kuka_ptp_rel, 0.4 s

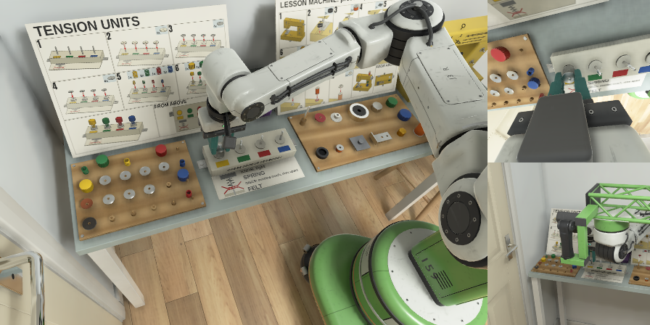R joints 111 91 -105 122 83 -77 99, 564 -396 59, 0 0 -100, -100 -4 0, 24. Torso joints 373. Base. Camera 722 42 704, -26 -49 -83, -95 30 12

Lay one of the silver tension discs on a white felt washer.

PTP_REL {A1 -0.28, A2 -1.68, A3 -1.71, A4 -0.98, A5 -2.06, A6 0.67, A7 -0.16}
GRIP(33.6)
